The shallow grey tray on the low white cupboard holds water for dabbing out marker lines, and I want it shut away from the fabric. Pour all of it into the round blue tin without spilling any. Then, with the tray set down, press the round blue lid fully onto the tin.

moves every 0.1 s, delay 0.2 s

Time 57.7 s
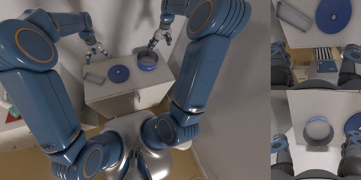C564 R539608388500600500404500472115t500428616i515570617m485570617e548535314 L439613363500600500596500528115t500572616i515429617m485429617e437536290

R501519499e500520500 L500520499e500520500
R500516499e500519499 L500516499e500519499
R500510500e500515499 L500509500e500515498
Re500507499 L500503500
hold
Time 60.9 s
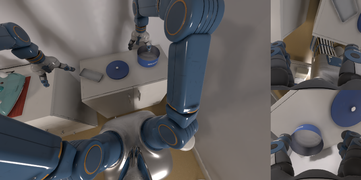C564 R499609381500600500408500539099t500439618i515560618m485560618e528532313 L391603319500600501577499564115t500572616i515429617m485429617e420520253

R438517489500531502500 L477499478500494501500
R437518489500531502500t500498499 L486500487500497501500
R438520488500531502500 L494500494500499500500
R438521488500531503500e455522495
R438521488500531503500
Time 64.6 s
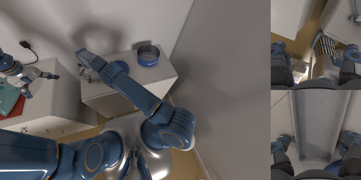C564 R412660363490599503531501595101t500437616i515561617m485561617e472587311 L380603308500600500571500571115t500572616i515429617m485429617e418519247

R500505500
R500506500
R500499500
R501499500m501500501
hold
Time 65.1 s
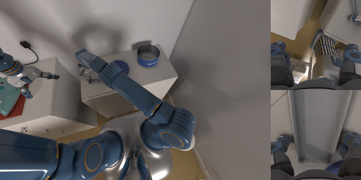C564 R412660364491599504531500595102t500437616i515561617m484562617e472588311 L380603308500600500571500571115t500572616i515429617m485429617e418519248

hold
hold
hold
Rt500505500i500495500m500496500
Rm500495500
Rt500505500i500494500
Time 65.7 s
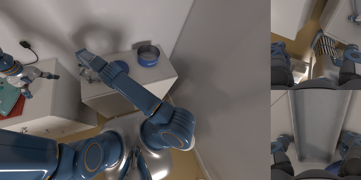C564 R412660363490599503531500595101t500438616i515560617m485562618e472587311 L380603308500600500571500571115t500572616i515429617m485429617e418519247

Rt500505500i500494500m500495500
Rt500505500i500494500m500495500
Rt500505500i500494500m500495500
Rt500505500i500494500m500494500
Rt500499500i500499500m500494500
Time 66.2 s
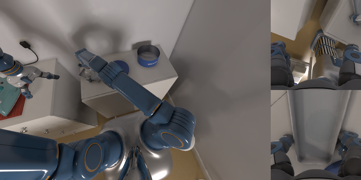C564 R412660364490599503531500595088t500445616i515553617m485557617e472587311 L380603308500600500571500571115t500572616i515429617m485429617e418519247

Rt500499500m500494500
Rm500494500
Rm500493500
Rm500493501
Rm500497501
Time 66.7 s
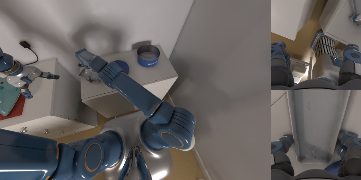C564 R412660363490599503531500595086t500444616i515553617m485553617e472587311 L380603308500600500571500571115t500572616i515429617m485429617e418519247

Rt500507501i500494501m500494501
Rt500516500i500488500m500488500
Rt500523498i500482499m500482499
Rt500521498m500481499
Rt500521498i500481499m500480499
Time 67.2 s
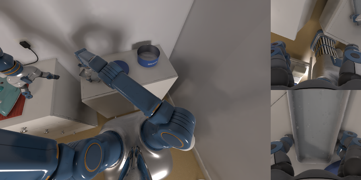C564 R412660364490599503531500595082t500447616i515552617m485552617e472587311 L380603308500600500571500571115t500572616i515429617m485429617e418519247

hold
hold
R500497499
R500493499
R500486500500501501500
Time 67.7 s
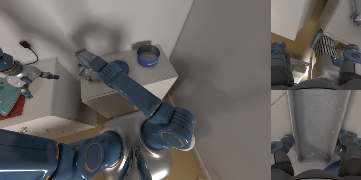C564 R412660363490600503531500595082t500447616i515551617m485551617e472587311 L380603308500600500571500571115t500572616i515429617m485429617e418519247

R500480500
R501474500
R503471501
R505470503500501500500
R509472504
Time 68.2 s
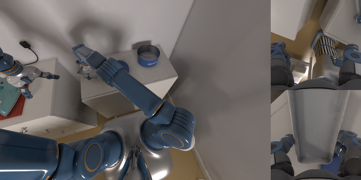C564 R413649364490599503532500595082t500447616i515551617m485551617e473578310 L380603308500600500571500571115t500572616i515429617m485429617e418519247

R514474506500501500500
R518478509500502500500
R523484512500502500500
R528490514500502500500
R534495517500503500500
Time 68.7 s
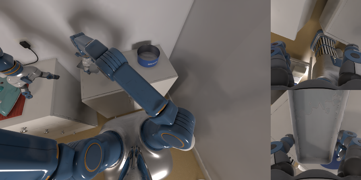C564 R421636368490599503535501594082t500447616i515551617m485551617e478566311 L380603308500600500571500571115t500572616i515429617m485429617e418519247

R537498519500503500500
R540499520500503500500
R543499521500503500500
R544499521500503500500
R544499521500503500500
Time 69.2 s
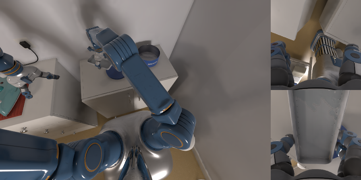C564 R442635379490599504540501592082t500447616i515551617m485551617e489557315 L380603308500600500571500571115t500572616i515429617m485429617e418519247

R544499522500504500500
R545499522500504500500
R545499522500503500500
R544499522500503500500
R544499522501504500500
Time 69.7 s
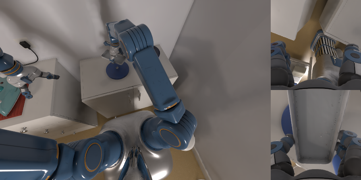C564 R467635391490599504546501589082t500447616i515551617m485551617e501554322 L380603308500600500571500571115t500572616i515429617m485429617e418519247

R545499522501504500500
R545499522500503500500
R544500522500503500500
R542500521500504500500
R540499520500503500500
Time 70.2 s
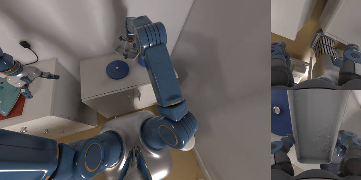C564 R491635404490599505551501586082t500447616i515551617m485551617e514557329 L380603308500600500571500571115t500572616i515429617m485429617e418519247

R538499519500503500500
R534499517500503500500
R529499514
R525500512501502500500
R520499510
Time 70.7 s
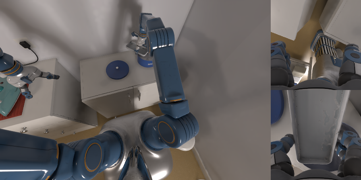C564 R511635414490599505556501583082t500447616i515551617m485551617e524565335 L380603308500600500571500571115t500572616i515429617m485429617e418519247

R515499507500502500500
R510499504
R506499503
R503499502500501500500
hold
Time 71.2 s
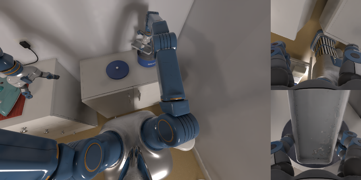C564 R519635417491599506558501581082t500447616i515551617m485551617e528571338 L380603308500600500571500571115t500572616i515429617m485429617e418519247

hold
hold
R501502499501500500500
R502505499502499501500
R503505498503499503500
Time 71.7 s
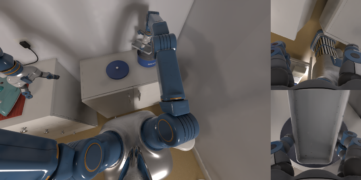C564 R519636418491599506559501581082t500447616i515551617m485551617e528571338 L380603308500600500571500571115t500572616i515429617m485429617e418519247

R503503497503500504500
R503502497503500503500
R503501497503500503500e502488496
R503501497503500504500
R503501497503500504500
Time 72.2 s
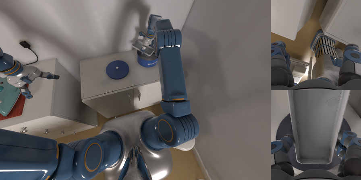C564 R521638416485598511558500581082t500447616i515551617m485551617e530564336 L380603308500600500571500571115t500572616i515429617m485429617e418519247

R504502497502500504500
R503501498503500504500
R503502497503500504500
R504502497502500503500
R503503497502500503500
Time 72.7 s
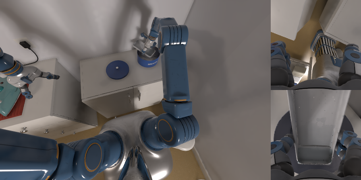C564 R523640415478596516558500581082t500447616i515551617m485551617e534559334 L380603308500600500571500571115t500572616i515429617m485429617e418519247

R503503498503500504500
R503502498503500504500
R503502497503500504500
R502503498504500505500
R501503499504500506500
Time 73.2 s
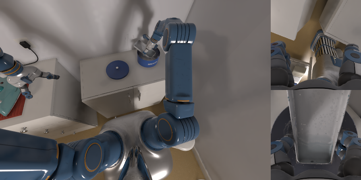C564 R524641414471593521558500581082t500447616i515551617m485551617e539557333 L380603308500600500571500571115t500572616i515429617m485429617e418519247

R502503499504500506500
R502501499505500506500
R501498498505500507500
R500496499506500508500
R499492500507500510500
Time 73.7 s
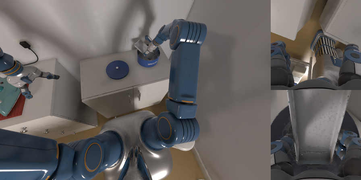C564 R525643414460587529558500581082t500447616i515551617m485551617e547556331 L380603308500600500571500571115t500572616i515429617m485429617e418519247

R499489501507500511500
R499486501509500512500
R498485500510500514500
R499483500510500515500
R500484500511500515500
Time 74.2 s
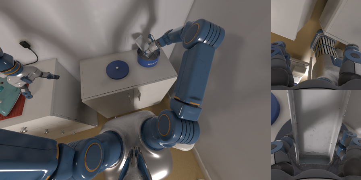C564 R524637414443571542559500581082t500447616i515551617m485551617e561555328 L380603308500600500571500571115t500572616i515429617m485429617e418519247

R500485500512500515500
R500485500511500516500
R501486499511499516500
R503487498512499516500e525520493
R504488497512500516500
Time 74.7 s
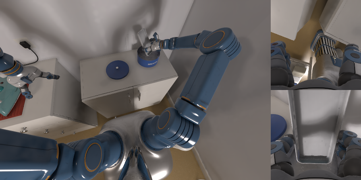C564 R524629414426541553558500581082t500447616i515551617m485551617e579562323 L380603308500600500571500571115t500572616i515429617m485429617e418519247

R504488496511500515500
R505489496511500515500
R505490496511500516500
R505491496511500516500
R505492496511500515500
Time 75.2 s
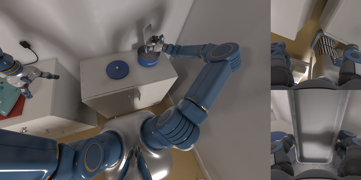C564 R527622412419506559559500581082t500447616i515551617m485551617e590575320 L380603308500600500571500571115t500572616i515429617m485429617e418519247

R505492496510500513500
R505493497508500511500
R503493497506500509500
R502493498505500506500
R501495499503500503500
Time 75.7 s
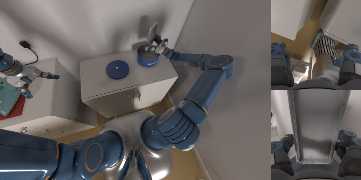C564 R529618410421477558559500581082t500447616i515551617m485551617e594587319 L380603308500600500571500571115t500572616i515429617m485429617e418519247

hold
hold
hold
hold
hold
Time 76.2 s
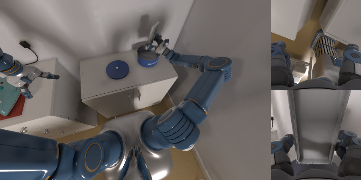C564 R530617410422474557559499581082t500447616i515551617m485551617e594588319 L380603308500600500571500571115t500572616i515429617m485429617e418519247

hold
R499499500499500499500
R498499501498500497500
R495499503495500493500
R492498505492499489500i499481498m501481498
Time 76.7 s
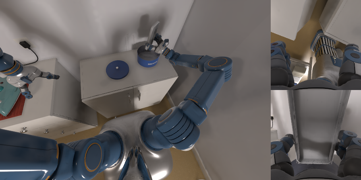C564 R529617411422476557559500581082t500447616i515551617m485551617e594587319 L380603308500600500571500571115t500572616i515429617m485429617e418519247

R489498507488499483500
R487500509484500478500
R486501510482500475500
R486504510481500474500
R486506510481501474500
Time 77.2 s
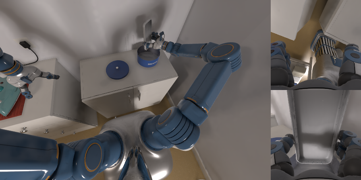C564 R523617415420519557558500582082t500447616i515551617m485551617e584566321 L380603308500600500571500571115t500572616i515429617m485429617e418519247

R486508510481501474500
R485509507481500474500
R481511504481499474500
R475514498481498474500
R468516492481498473500
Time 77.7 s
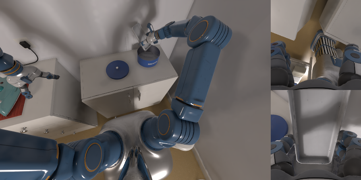C564 R514622420443571540557500582082t500447616i515551617m485551617e553551328 L380603308500600500571500571115t500572616i515429617m485429617e418519247

R459517484481498474500
R452517477483497475500
R446516471486496479500
R441513467490495485500
R440508464494495491500
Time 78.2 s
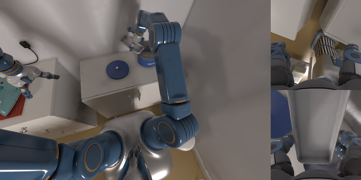C564 R491630411482598511553500585082t500447616i515551617m485551617e518558331 L380603308500600500571500571115t500572616i515429617m485429617e418519247

R440503463497495495500
R439501463498495498500
R439501463499495500500
R440501463500495501500
R441500464500494501500
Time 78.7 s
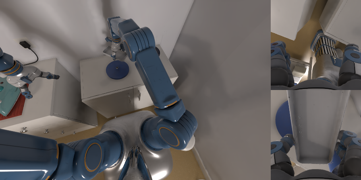C564 R458632391491599504545500589082t500447616i515551617m485551617e498558323 L380603308500600500571500571115t500572616i515429617m485429617e418519247

R441503465500495500500
R443507467500496500500
R448514469499496500500
R455521472500496501500
R464526478500496501500
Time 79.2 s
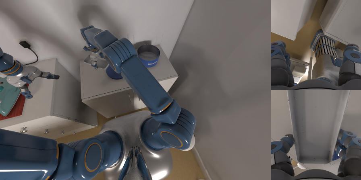C564 R426636372491600503536500593082t500447616i515551617m485551617e482566314 L380603308500600500571500571115t500572616i515429617m485429617e418519247

R472529483500497500500
R482531489500498500500
R490530494500498501500
R496527497
R499523499
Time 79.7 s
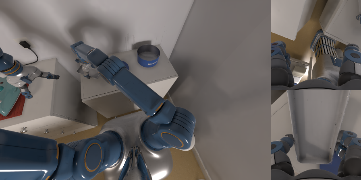C564 R412652364490599503531501595082t500447616i515551617m485551617e474582311 L380603308500600500571500571115t500572616i515429617m485429617e418519247

R499516500
R500509500
R500504500
hold
hold
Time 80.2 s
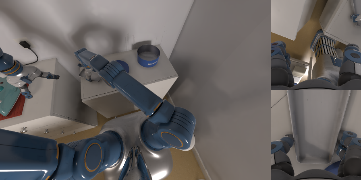C564 R412660363490599503531500595082t500447616i515551617m485551617e473587312 L380603308500600500571500571115t500572616i515429617m485429617e418519247

Rt500516499i500486499m501486499
Rt500505500i500495500m500495500
Rt500499500i500501500m500501500
Rt500499500
R501501500t500499500i500502500m500502500
